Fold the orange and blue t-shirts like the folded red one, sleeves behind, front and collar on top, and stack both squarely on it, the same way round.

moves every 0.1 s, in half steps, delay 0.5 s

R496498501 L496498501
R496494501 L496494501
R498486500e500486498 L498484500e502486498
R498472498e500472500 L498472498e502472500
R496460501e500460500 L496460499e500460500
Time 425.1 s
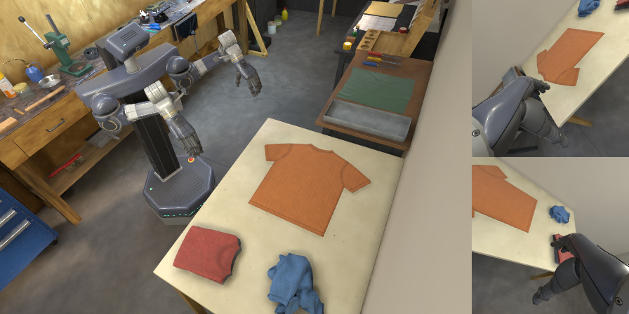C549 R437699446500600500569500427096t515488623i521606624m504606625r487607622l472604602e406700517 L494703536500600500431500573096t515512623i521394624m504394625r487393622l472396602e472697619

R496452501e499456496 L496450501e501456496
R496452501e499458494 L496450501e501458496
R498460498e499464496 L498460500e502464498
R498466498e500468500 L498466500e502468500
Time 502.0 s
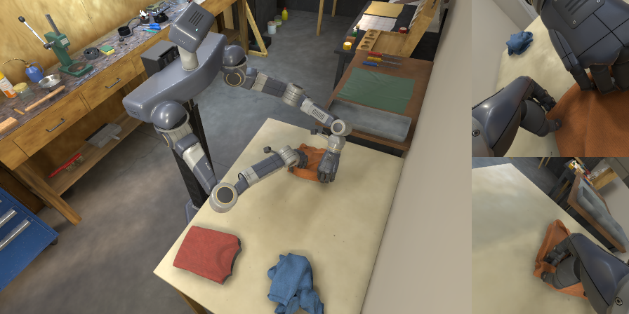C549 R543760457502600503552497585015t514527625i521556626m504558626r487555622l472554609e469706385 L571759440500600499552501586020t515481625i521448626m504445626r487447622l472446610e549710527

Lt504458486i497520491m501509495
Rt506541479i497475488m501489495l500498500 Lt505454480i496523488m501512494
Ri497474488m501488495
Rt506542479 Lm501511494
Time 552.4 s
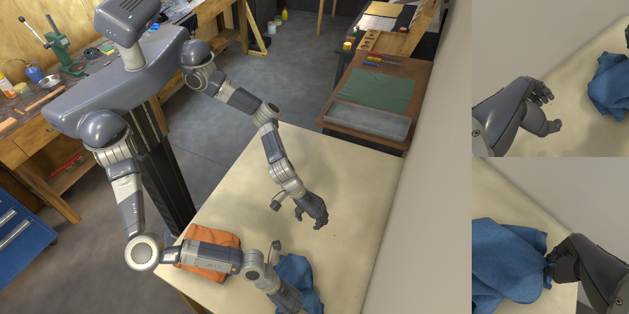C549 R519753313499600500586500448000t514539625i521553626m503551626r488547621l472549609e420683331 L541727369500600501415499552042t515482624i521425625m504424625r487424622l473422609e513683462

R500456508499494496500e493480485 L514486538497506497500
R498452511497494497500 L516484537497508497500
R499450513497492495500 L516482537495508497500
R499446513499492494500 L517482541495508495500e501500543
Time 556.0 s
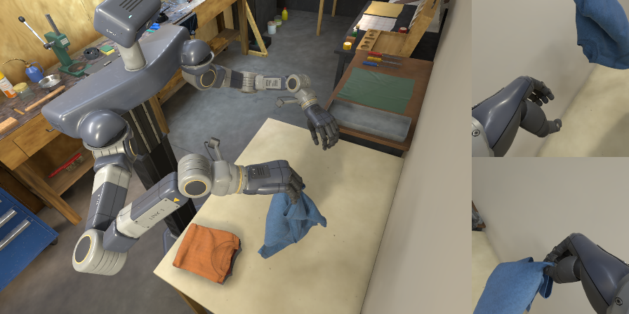C549 R519639346550586507585449511000t515540625i521553626m503551627r488547621l472549609e408649316 L559689425517589458466545583042t515482624i521425625m504424625r487424622l473422609e497685523

R494472510501492496500 L497490503498504498500
R495484505 L497494503
hold
R496498501500500498500
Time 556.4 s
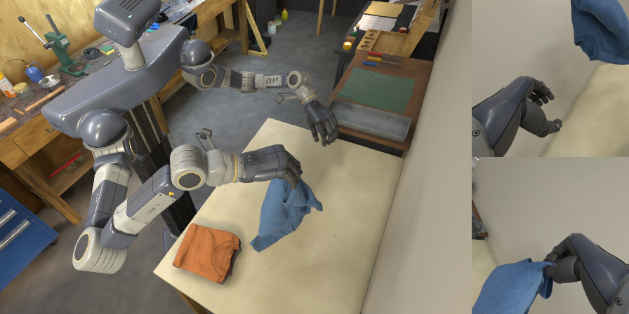C549 R518629349554584511582445516000t515540625i521553626m503551627r488547621l472549609e410646316 L558686426517588455470548582042t515482624i521425625m504424625r487424622l473422609e496685523

hold
hold
hold
L496498499
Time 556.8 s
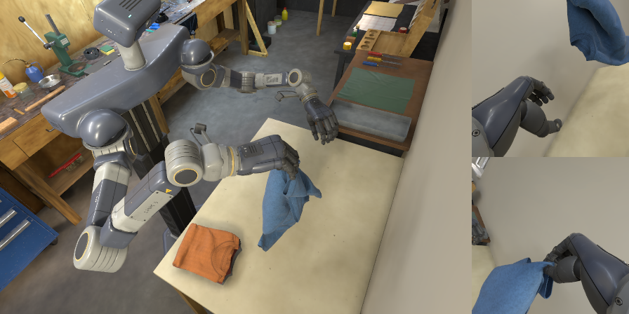C549 R517624351556582514580443520000t515540625i522554626m503551627r488547621l472549609e411645316 L558684427516587453472550582042t515482624i521425625m504424625r487424622l473422609e496685523

R498500500
R496500501
hold
hold
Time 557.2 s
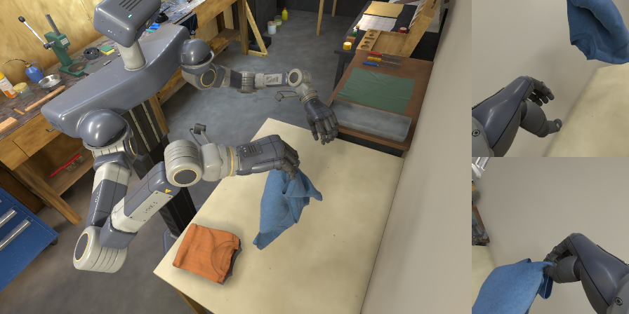C549 R517624351556582513579442520000t515540625i522554626m503551627r488547621l472549609e410645316 L558684427516587453472550582042t515482624i521425625m504424625r487424622l473422609e496685523

hold
hold
hold
B500501500
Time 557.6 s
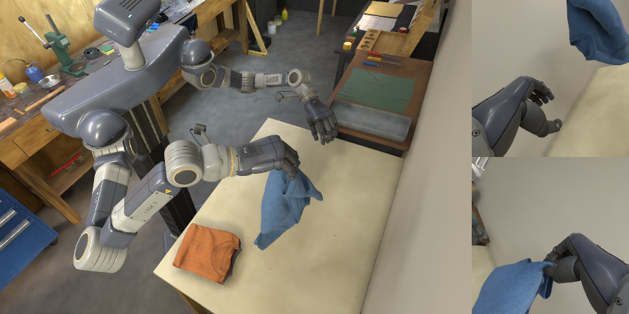C549 R517625351556582513579442520000t515540625i522554626m503551627r488547621l472549609e410645316 L558684426516587453472550582042t515482624i521425625m504424625r487424622l473422609e496685523

B499508500
L498498500 B496520500
B494533500
B493543500
